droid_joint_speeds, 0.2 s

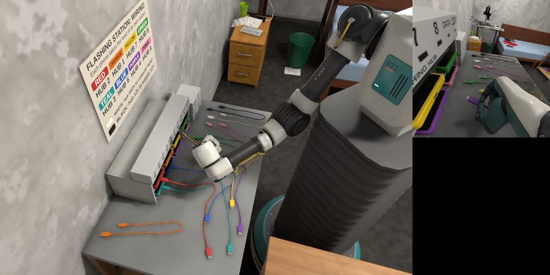R joints 28 -1 50 -37 -103 162, 442 -359 822, 20 -38 -90, -89 -46 0, 0, tips 17 37 107, 19 52 109, 7 45 63, -10 43 56, -22 42 51. Torso joints 437. Base. Camera 776 296 1768, -31 -57 -76, -88 48 0

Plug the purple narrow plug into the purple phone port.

[-0.06, -0.01, 0.10, -0.08, 0.06, -0.20, 1.00, 0.000, 0.000, 0.000, 0.000, 0.000, 0.000, 0.000, 0.000, 0.000, 0.000, 0.000, 0.000, 0.000, 0.000, 0.000, 0.000, 0.000, 0.000, 0.00]
